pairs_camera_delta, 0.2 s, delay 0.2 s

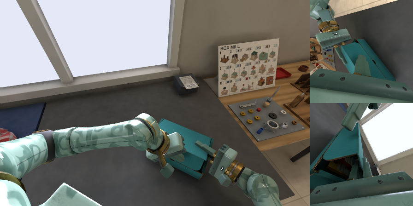R 163 163 568, -68 -41 60, 13 -88 -46, 10. L 86 186 510, 57 55 61, -82 42 39, 0. Base. Head 25 46. Camera 630, 0 -70 -72

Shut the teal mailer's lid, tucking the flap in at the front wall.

R: position x=-2 y=+10 z=+5 rotation rx=+0.8 ry=+0.4 rz=-0.8 grip=+13 | L: position x=-8 y=-37 z=+37 rotation rx=-0.5 ry=+0.2 rz=+0.1 | base forward=+0 left=+0 turn_left=+0.0
